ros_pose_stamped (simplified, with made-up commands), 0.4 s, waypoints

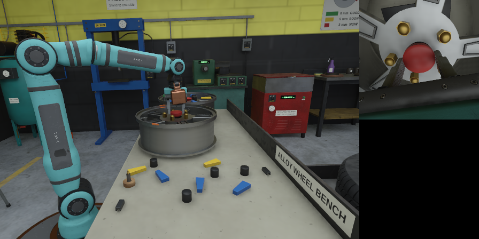R 509 -254 170, 0 0 -100, 59 -81 0, 60. Base. Camera -382 -809 435, 82 49 -28, 51 -86 -3
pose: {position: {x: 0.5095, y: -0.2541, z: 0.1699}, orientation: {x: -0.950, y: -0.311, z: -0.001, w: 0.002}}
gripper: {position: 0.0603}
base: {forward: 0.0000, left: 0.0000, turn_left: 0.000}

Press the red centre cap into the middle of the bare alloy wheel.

pose: {position: {x: 0.5097, y: -0.2543, z: 0.1613}, orientation: {x: -0.950, y: -0.311, z: -0.002, w: 0.002}}
gripper: {position: 0.0504}
